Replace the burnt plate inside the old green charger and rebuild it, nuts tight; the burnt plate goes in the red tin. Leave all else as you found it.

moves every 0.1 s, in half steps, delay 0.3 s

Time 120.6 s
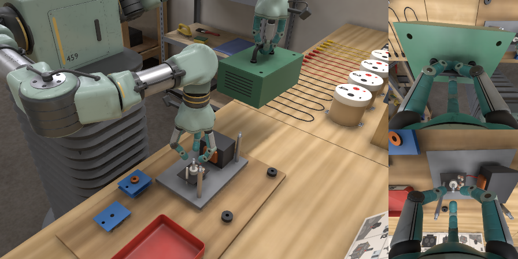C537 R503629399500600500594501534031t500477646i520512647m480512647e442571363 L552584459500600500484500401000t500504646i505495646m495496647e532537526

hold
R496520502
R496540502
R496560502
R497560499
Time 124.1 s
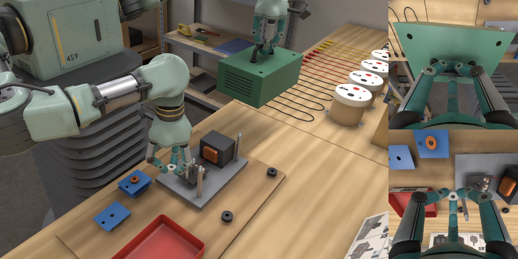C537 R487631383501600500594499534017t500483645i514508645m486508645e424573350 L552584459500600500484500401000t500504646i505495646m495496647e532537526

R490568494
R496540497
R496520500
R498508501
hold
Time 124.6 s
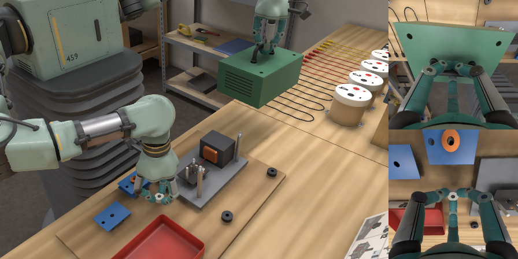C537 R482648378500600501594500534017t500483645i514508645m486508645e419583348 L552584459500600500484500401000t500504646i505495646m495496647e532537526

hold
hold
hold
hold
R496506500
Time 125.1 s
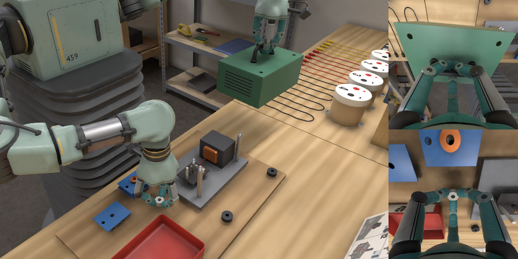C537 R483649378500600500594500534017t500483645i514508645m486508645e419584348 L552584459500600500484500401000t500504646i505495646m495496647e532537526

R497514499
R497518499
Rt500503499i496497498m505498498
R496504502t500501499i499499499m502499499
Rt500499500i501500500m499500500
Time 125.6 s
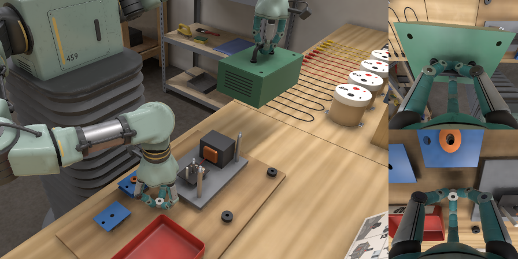C537 R483651378500600500594500534017t500483645i514508645m486508645e419585348 L552584459500600500484500401000t500504646i505495646m495496647e532537526

Rt500498500i502501500m498501500
Rt500497500i503502500m497502500
hold
Ri501501500
hold
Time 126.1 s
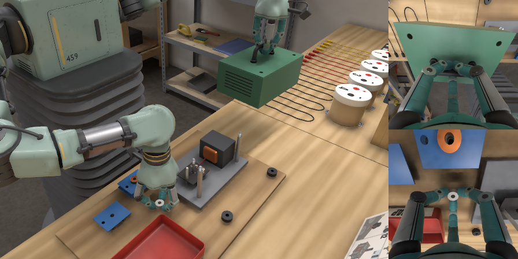C537 R482652378500600500594500534021t500481646i516509645m484509646e419586349 L552584459500600500484500401000t500504646i505495646m495496647e532537526

R497496499
hold
hold
Rt500499501i501501501m498501501
Rt500498501i502501501
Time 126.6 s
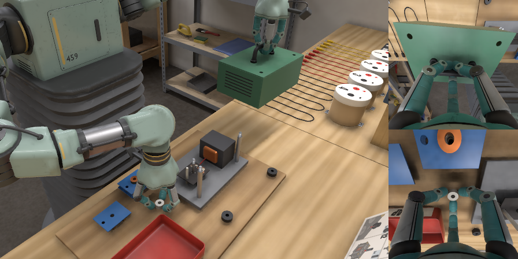C537 R483652378500600500594500534025t500479645i517510645m483510646e419586349 L552584459500600500484500401000t500504646i505495646m495496647e532537526

Ri502501501m498501501
hold
hold
R497474499m498501500
R496448502500498500500t500496500i504502500m495503500
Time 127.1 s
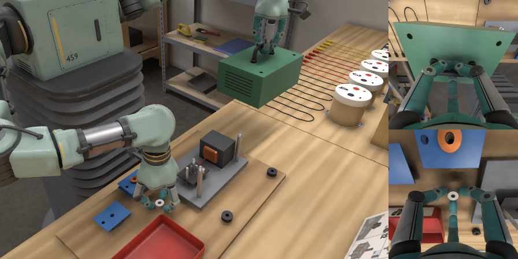C537 R483652378500600500594500534028t500478646i519511646m481511646e419586348 L552584459500600500484500401000t500504646i505495646m495496647e532537526

R497410504499486498500t500487500i511506500m488507500
R499388512501472497500t500480500i518510500m482510500
R509386534501460497500t500481500i517510500m484509500
R518402559503456496500
R535428579503454496500m495503500
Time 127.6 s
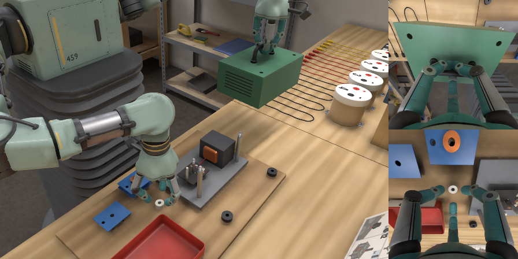C537 R483642379500600500593500537044t500469647i525515647m474515646e419581348 L552584459500600500484500401000t500504646i505495646m495496647e532537526

R552450584503454496500t500499500
R578472574503454496500
R595494558503458496500
R579530537503470496500
R547562520501482497500
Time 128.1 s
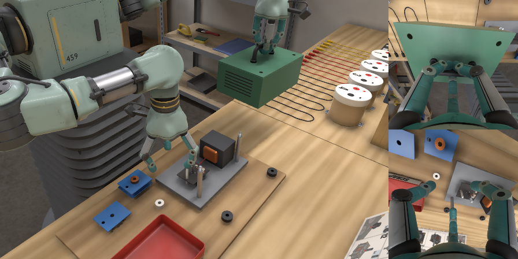C537 R492625394503600502573496568075t500454646i539523646m461523647e431568354 L552584459500600500484500401000t500504646i505495646m495496647e532537526

R514586506
R500590500
R496574497
R497552499
R498528501
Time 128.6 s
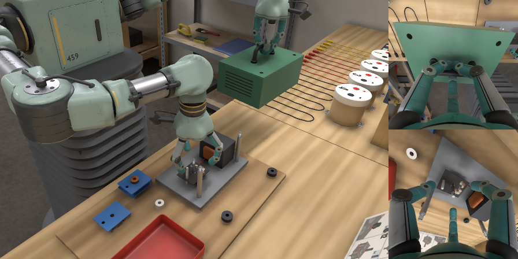C537 R503635399503600504563495578075t500454646i539523646m460523647e439572361 L552585459500600500484500401000t500504646i505495646m495496647e532537526

R498514501
hold
hold
hold
hold
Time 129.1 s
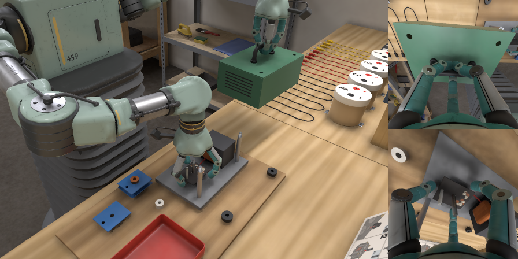C537 R503645398504600504563495578075t500454646i539523646m460523647e439580362 L552584459500600500484500401000t500504646i505495646m495496647e532537526

R496498500
hold
hold
hold
Rt500504500i497498500m504498500
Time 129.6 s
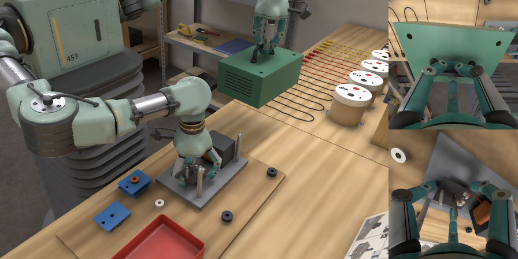C537 R503645398504600504563495578075t500454646i539523646m460523647e439580361 L552584459500600500484500401000t500504646i505495646m495496647e532537526

R496496500501502502500t500505500i496497500
Rt500505500m504498500
Rt500505500i496498500m504498500
Rt500501500i499500500m501499500
Rt500503499i495497499m505497499
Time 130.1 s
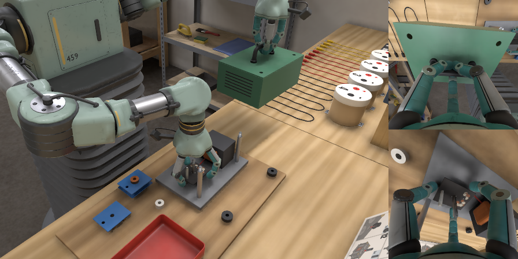C537 R502645398503600504563495577068t500458647i536521646m464521647e439580362 L552584459500600500484500401000t500504646i505495646m495496647e532537526

hold
R498494501t500503499
R498490501t500503500
R497480499
R496474500
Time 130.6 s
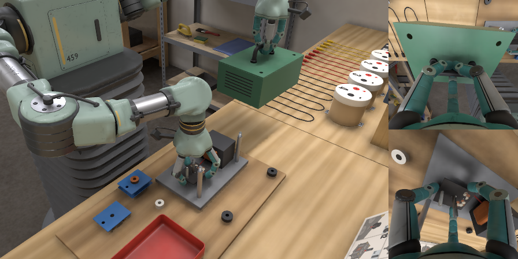C537 R503645398503600504563495577063t500461646i535519646m465519646e439580362 L552584459500600500484500401000t500504646i505495646m495496647e532537526

R496470500
R496468500i495499499m505498499
R497468499
R497468499
R498470501
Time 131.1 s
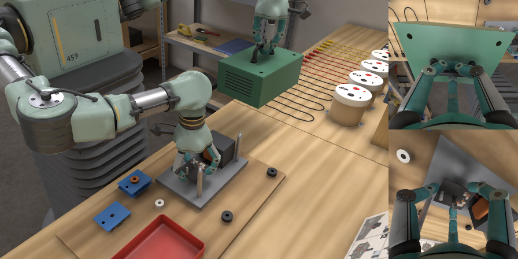C537 R502640398503600504563495577062t500462646i534519646m466519646e439577361 L552584459500600500484500401000t500504646i505495646m495496647e532537526

R498470501
R496470502
R496470500
R496474500
R497482499
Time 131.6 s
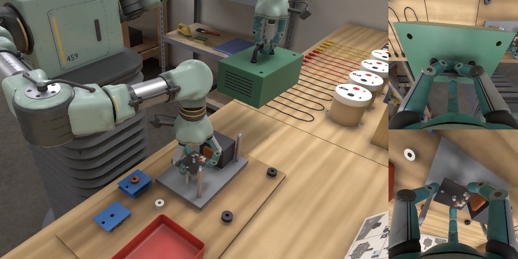C537 R503634398503600504564495577062t500462646i534519646m466519646e439573361 L552584459500600500484500401000t500504646i505495646m495496647e532537526

hold
hold
hold
R496470502
R497442499
R493420488
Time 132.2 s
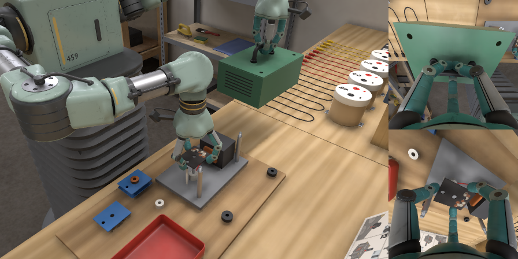C537 R503631398503600504563495577062t500462646i534520646m466519646e439571361 L552584459500600500484500401000t500504646i505495646m495496647e532537526

R486422469
R475444441
R464470415
R459492397m505499500
R456504392
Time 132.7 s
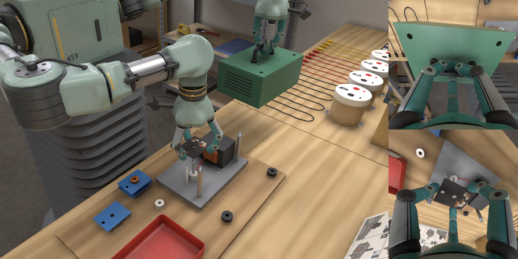C537 R502621397503600504563495577062t500462646i534520646m466519646e438564360 L552584459500600500484500401000t500504646i505495646m495496647e532537526

R460510392498498501500m505499499
R461516394
R464522395496498502500
R467526395496500502500
R468532394495500503500
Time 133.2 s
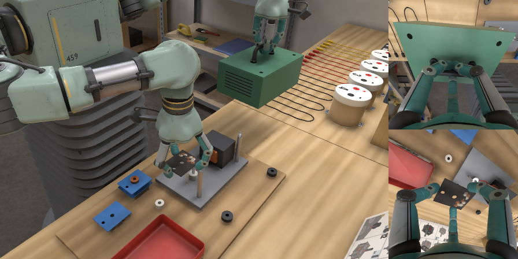C537 R494619374503600504563495577062t500462646i534520646m466520647e424562350 L552584459500600500484500401000t500504646i505495646m495496647e532537526

R469536396495500503500
R472544406t500501500i495499500
R475554420496500502500
R482566446m505499499
R487574468
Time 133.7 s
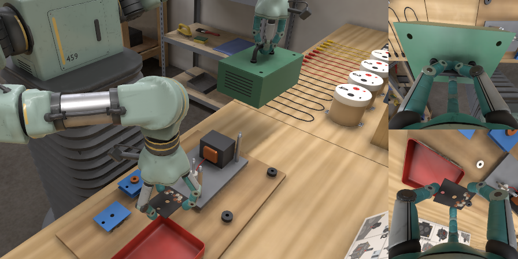C537 R488625353501600502563498578062t500462646i534520646m466520646e417564346 L552584459500600500484500401000t500504646i505495646m495496647e532537526

R493578488
R496576497
R498564501
R498550501
R496532502
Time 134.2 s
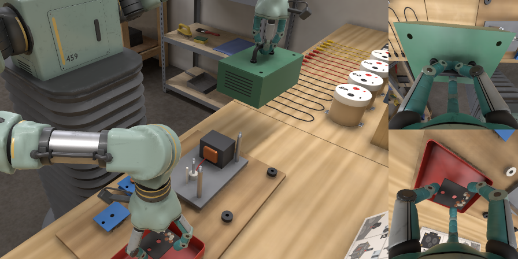C537 R485641342500600500563500578062t500462647i534520647m466520646e415574345 L552584459500600500484500401000t500504646i505495646m495496647e532537526

R496518502i496499499m504499499
Rt500501500i499500500m501500500
Rt500499500i501500500m499500500
Rt500497500i502501500m498501500
Rt500496500i503502500m497502500
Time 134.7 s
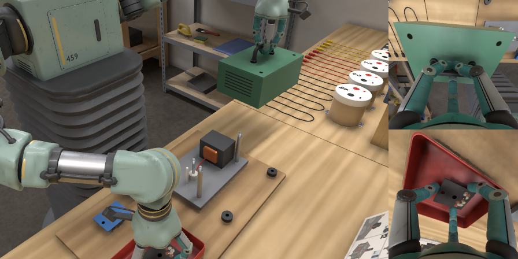C537 R485650342500600500563500578062t500462647i534520647m466520646e415578346 L552584459500600500484500401000t500504646i505495646m495496647e532537526

Rt500495500i504503500m496502500
Rt500493500i505503500m496503500
Rt500495500
Ri502501500
hold
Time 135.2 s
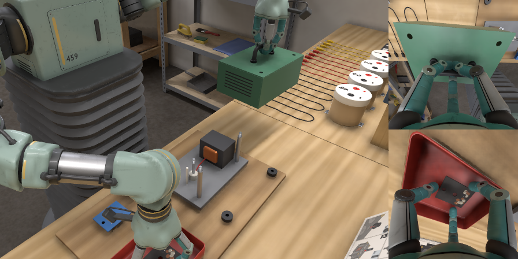C537 R485651342500600500563500578071t500457647i538522647m462522646e415579346 L552584459500600500484500401000t500504646i505495646m495496647e532537526

hold
hold
hold
hold
R498464501
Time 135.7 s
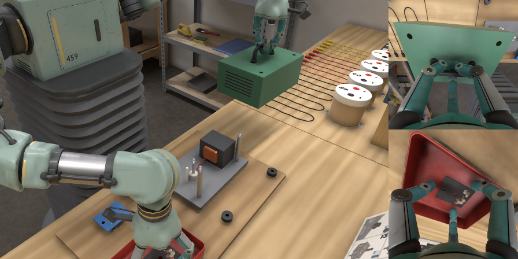C537 R485650342500600500563500578077t500454647i540523647m460523646e415579346 L552584459500600500484500401000t500504646i505495646m495496647e532537526

R496434502
R493406504
R483408511t500498500i501501500m498501500
R461426532502500499500
R435452553t500499500
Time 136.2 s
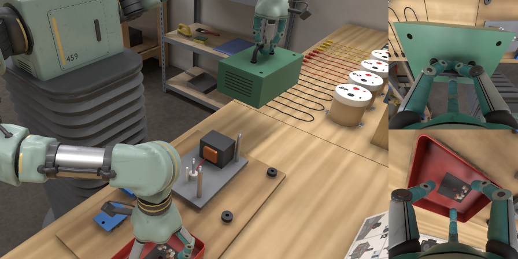C537 R485642342500600500563500578077t500453647i540523647m460523646e414573345 L552584459500600500484500401000t500504646i505495646m495496647e532537526

R413476571504500498500
R406490578505500497500
R403496582
R404502579505500497500
R414516573
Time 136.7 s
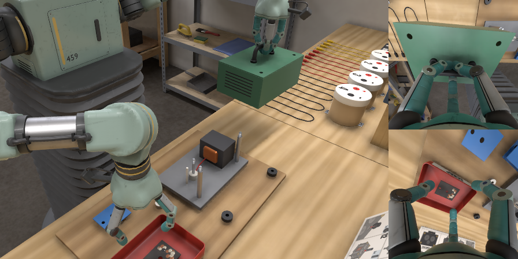C537 R472632353502600501563498578080t500452647i541524647m458524646e402568340 L552584459500600500484500401000t500504646i505495646m495496647e532537526

R428534561504502498500
R453554539e474534498
R475564520e488532499
R490552507e501526502
R496532502
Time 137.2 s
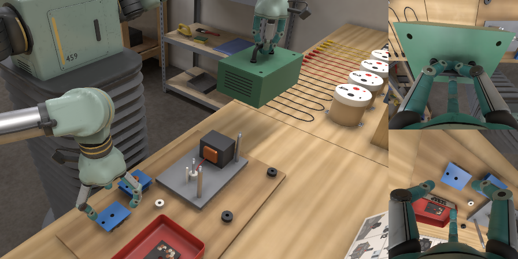C537 R456637367504600503563495577080t500452647i541524647m458524646e389573338 L552584459500600500484500401000t500504646i505495646m495496647e532537526

R498510501
hold
hold
R498498501
hold
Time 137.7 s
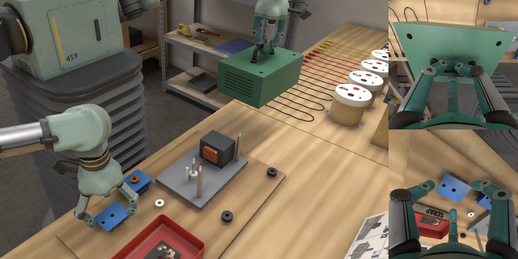C537 R455644368503600504563495577080t500452647i541524647m458524646e388577338 L552584459500600500484500401000t500504646i505495646m495496647e532537526

hold
hold
R498514501
R499528503502500499500
R498536501
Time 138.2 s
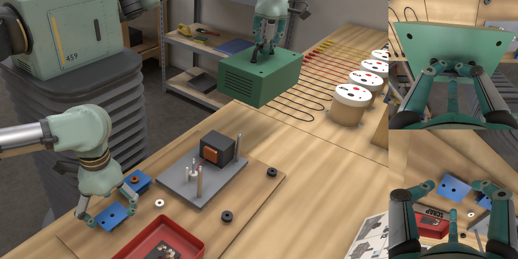C537 R455644368503600504563495577080t500452647i541524647m458524646e388577338 L552584459500600500484500401000t500504646i505495646m495496647e532537526

R498528501
R498516501500500500500
R498508501
hold
hold
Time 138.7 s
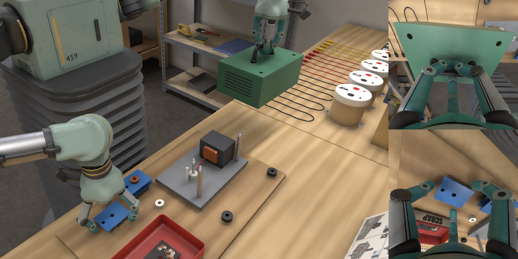C537 R455650368503600504563494577080t500452647i541524647m458524646e388580339 L552584459500600500484500401000t500504646i505495646m495496647e532537526

hold
Rt500508500i493496500m507496500
Rt500502500i497498500m503498500
Rt500504500i495497500m505497500
Rt500505500i496497500m504497500
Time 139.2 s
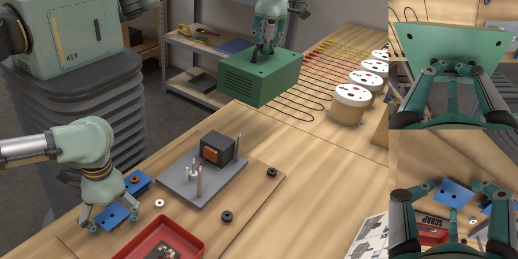C537 R455651368503600504563495577077t500454647i540523647m459524646e389581339 L552584459500600500484500401000t500504646i505495646m495496647e532537526

Rt500505500i496497500
Rt500505500i496498500m504498500
Rt500502499i496498499
Rt500502499i496498499m504498499
R496496502i496498499
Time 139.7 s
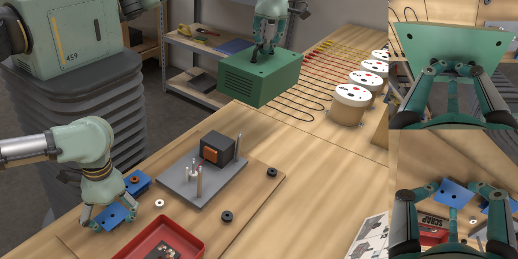C537 R455651368503600504563495577064t500460647i535520647m465520647e389581339 L552584459500600500484500401000t500504646i505495646m495496647e532537526

R496492502
R496478502
R498460501
R501444502
R503434505
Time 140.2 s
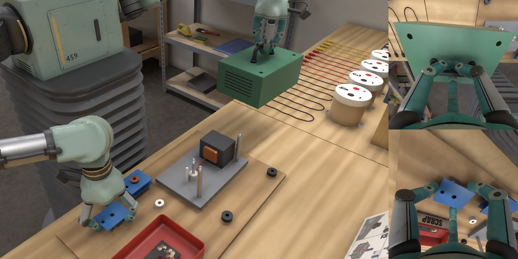C537 R455650368503600504563495577063t500461646i534519647m465519646e388580339 L552584459500600500484500401000t500504646i505495646m495496647e532537526

R514432513
R532436526
R553448540
R570458551
R580468559
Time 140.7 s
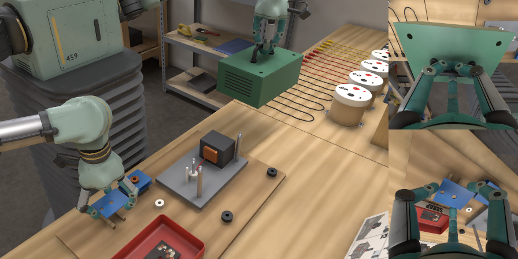C537 R457637369503600504563494577063t500461646i534519647m465519646e391574338 L552584459500600500484500401000t500504646i505495646m495496647e532537526

R583470562
R582474560
R581476559
R579480555i496499499
R578484553
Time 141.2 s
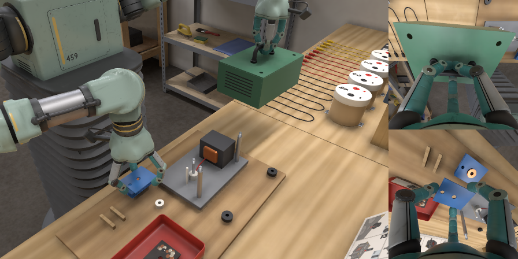C537 R474630381503600504563495577063t500461646i534519647m465519646e411570344 L552584459500600500484500401000t500504646i505495646m495496647e532537526

R576490548
R575496546m504499499
R571500544
R570502542
R556506533
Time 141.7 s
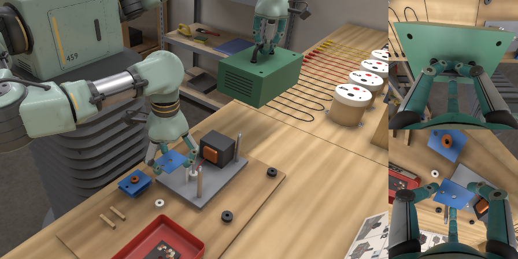C537 R492628392503600504563495577063t500461646i534519646m465519646e430569353 L552584459500600500484500401000t500504646i505495646m495496647e532537526

R533516519
R511520508
R498516501t500501500
hold
R496502500
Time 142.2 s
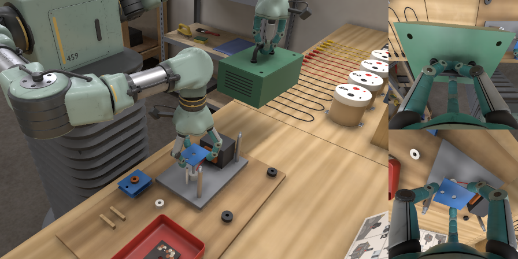C537 R503631399503600504563495577063t500461646i534519646m465519646e439571361 L552585459500600500484500401000t500504646i505495646m495496647e532537526

hold
hold
hold
hold
R495500498502498499500
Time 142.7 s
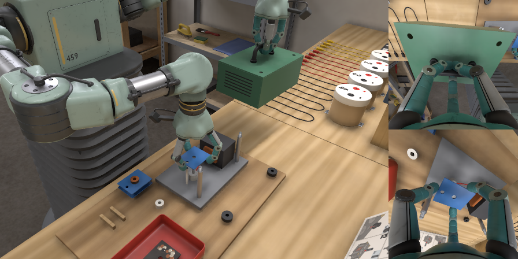C537 R503632399503600504563495577063t500461646i534519646m465519646e439572361 L552584459500600500484500401000t500504646i505495646m495496647e532537526

R495502498
R495502498504498498500
R496500497502500499500
hold
R497498499
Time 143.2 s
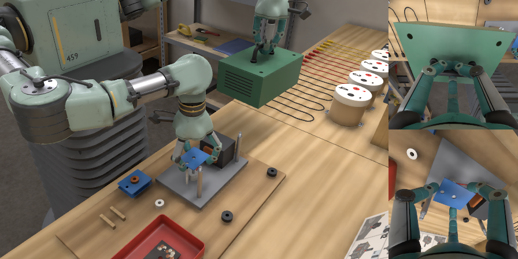C537 R502633398503600505563494578063t500461646i534519646m465519646e439572360 L552584459500600500484500401000t500504646i505495646m495496647e532537526

R498498501
hold
R496498502
hold
hold
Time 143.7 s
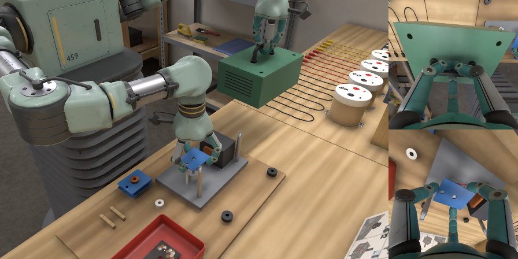C537 R503633398504600506563493578063t500461646i534519646m465519646e439573360 L552584459500600500484500401000t500504646i505495646m495496647e532537526

R496498500
hold
hold
R497498499
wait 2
R496498500m504500500
R496500502497500499500
R495502503
R496502502m504498499
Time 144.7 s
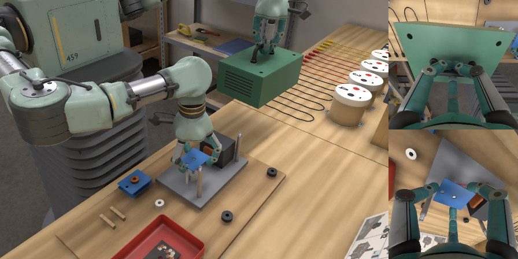C537 R502633398504600506563493578063t500461646i534519646m465520646e439573360 L552584459500600500484500401000t500504646i505495646m495496647e532537526

R496504500
R497504499
R497506499
R497506499
R496506500
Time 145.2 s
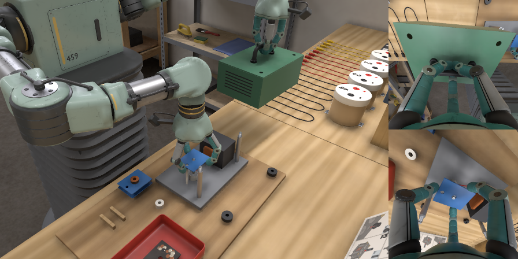C537 R502634399504600504563494578063t500461646i534519646m465519646e439573360 L552584459500600500484500401000t500504646i505495646m495496647e532537526

R496508500
R496514500
R496520500
R497526499
R497526499
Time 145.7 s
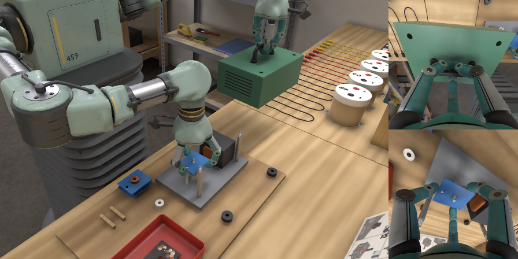C537 R502637399504600504563494578063t500461646i534519646m465519646e439575360 L552584459500600500484500401000t500504646i505495646m495496647e532537526

R496528500
R496526502
R496520502
R497512499i497499500m503500500
Rt500499500i499500500m501500500
